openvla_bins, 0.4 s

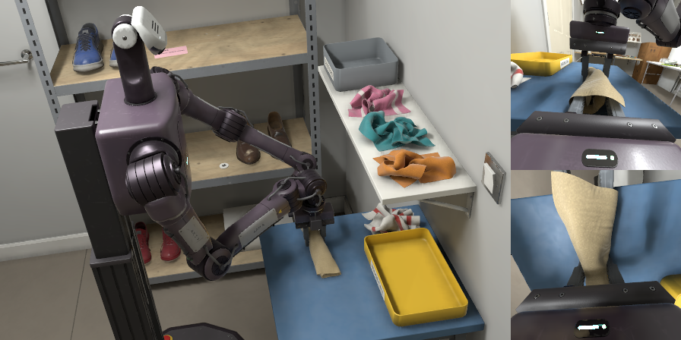R 176 208 1767, 10 82 57, 99 -14 3, 36. L 165 166 1824, 9 56 -82, -99 12 -3, 35. Base. Camera 1207, -9 -82 -57

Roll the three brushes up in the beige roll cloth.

128 128 128 128 129 127 90 128 127 128 128 127 128 54 128 128 128
